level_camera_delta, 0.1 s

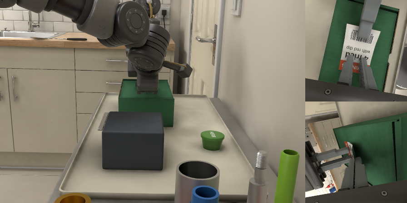R -10 198 877, -3 54 84, 2 84 -54, 0. L -11 205 939, 3 91 -41, -100 2 -3, 13. Base. Camera 1147, 1 27 96, 100 -3 0

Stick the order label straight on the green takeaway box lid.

R500500500500500500501 L500505500500500500500 B500500500
